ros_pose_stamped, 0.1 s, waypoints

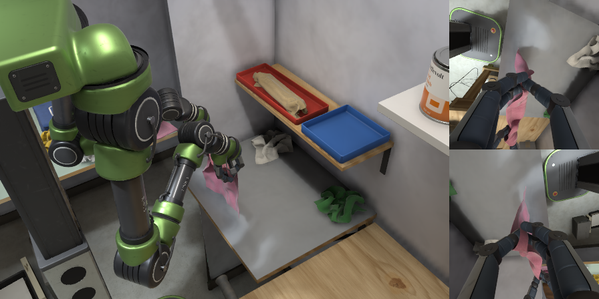R 389 -43 1098, 13 14 -98, -98 18 -11, 0, tips 0 -4 145, 12 3 146, -12 3 148. L 389 115 1098, 14 -6 -99, 98 18 13, 0, tips 0 5 146, 12 -2 147, -12 -6 147. Base. Camera -50 -884 1997, 35 68 -64, 86 -50 -7
right_pose: {position: {x: 0.3885, y: -0.0427, z: 1.0985}, orientation: {x: -0.640, y: 0.763, z: 0.010, w: 0.095}}
right_gripper: {position: 0.0000}
right_thumb: {thumb_x: 0.0000, thumb_y: -0.0041, thumb_z: 0.1454}
right_index: {index_x: 0.0115, index_y: 0.0030, index_z: 0.1461}
right_middle: {middle_x: -0.0115, middle_y: 0.0033, middle_z: 0.1479}
left_pose: {position: {x: 0.3886, y: 0.1151, z: 1.0977}, orientation: {x: 0.639, y: 0.766, z: 0.020, w: 0.074}}
left_gripper: {position: 0.0000}
left_thumb: {thumb_x: 0.0000, thumb_y: 0.0054, thumb_z: 0.1457}
left_index: {index_x: 0.0115, index_y: -0.0023, index_z: 0.1467}
left_middle: {middle_x: -0.0115, middle_y: -0.0065, middle_z: 0.1470}
base: {forward: 0.0000, left: 0.0000, turn_left: 0.000}

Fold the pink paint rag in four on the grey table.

right_pose: {position: {x: 0.4211, y: -0.0425, z: 1.0686}, orientation: {x: -0.635, y: 0.766, z: 0.020, w: 0.102}}
right_gripper: {position: 0.0005}
right_thumb: {thumb_x: 0.0000, thumb_y: 0.0177, thumb_z: 0.1324}
right_index: {index_x: 0.0115, index_y: -0.0136, index_z: 0.1376}
right_middle: {middle_x: -0.0115, middle_y: -0.0166, middle_z: 0.1373}
left_pose: {position: {x: 0.4208, y: 0.1156, z: 1.0678}, orientation: {x: 0.633, y: 0.770, z: 0.017, w: 0.076}}
left_gripper: {position: 0.0003}
left_thumb: {thumb_x: 0.0000, thumb_y: -0.0173, thumb_z: 0.1327}
left_index: {index_x: 0.0115, index_y: 0.0141, index_z: 0.1380}
left_middle: {middle_x: -0.0115, middle_y: 0.0115, middle_z: 0.1387}
base: {forward: 0.0001, left: -0.0001, turn_left: 0.000}
